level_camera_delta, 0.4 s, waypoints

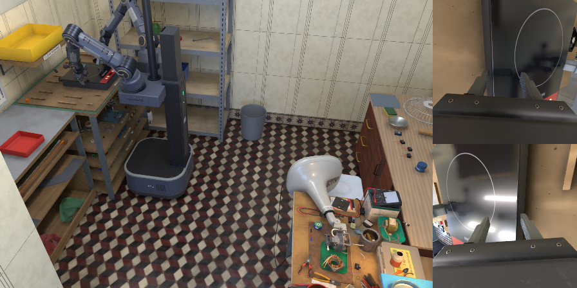R -861 1233 2527, -24 83 -49, 8 52 85, 60. L -904 1233 2286, -5 83 55, 23 -53 82, 60. Base. Camera 1316, 0 62 79, 100 -1 0

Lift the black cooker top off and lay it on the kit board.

R495503497526501479500 L496503505467499489500 B500500500
